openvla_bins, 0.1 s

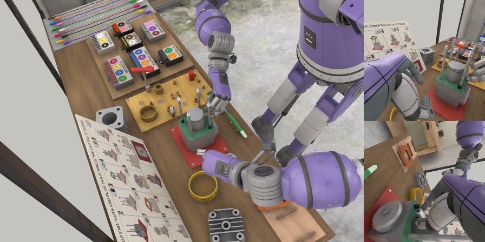R 93 -31 970, -44 77 46, 40 63 -67, 9, tips 15 30 124, 15 65 126, 6 43 68, -10 41 61. L 101 95 835, 10 -5 99, 98 19 -9, 16, tips 17 -25 107, 17 -69 107, 6 -44 74, -10 -41 66. Base. Camera 891, -11 -59 -80

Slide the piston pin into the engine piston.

132 126 129 128 128 128 25 128 128 128 128 128 127 128 128 128 128 128 128 128 128 128 128 128 128 43 128 128 128 128 128 128 128 128 128 128 128 128 128 128 128
